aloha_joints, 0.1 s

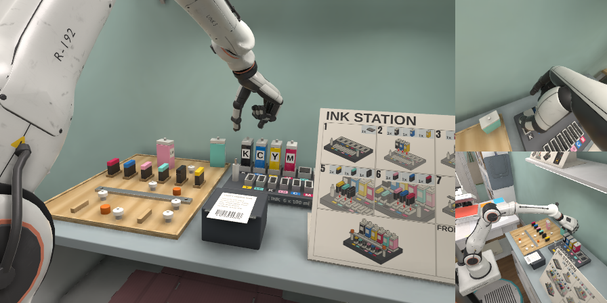R joints 7 30 79 -27 37 48, 838 -99 169, 25 24 -94, 69 -72 0, 43, tips 21 22 177, 21 111 178, 9 61 105, -14 57 94, -30 55 85. Torso joints 472. Base. Camera -72 -251 347, 93 23 -28, 24 -97 2
[0.129, 0.516, 1.378, -0.477, 0.647, 0.835, 0.32, 0.021, 0.022, 0.177, 0.021, 0.111, 0.178, 0.009, 0.061, 0.105, -0.014, 0.057, 0.094, -0.030, 0.055, 0.085, 0.472, 0.000, 0.000, 0.000]

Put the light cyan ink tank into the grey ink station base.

[0.038, 0.549, 1.341, -0.746, 0.779, 1.155, 0.32, 0.021, 0.022, 0.177, 0.021, 0.111, 0.178, 0.009, 0.062, 0.105, -0.014, 0.057, 0.093, -0.030, 0.055, 0.084, 0.472, 0.000, 0.000, 0.000]
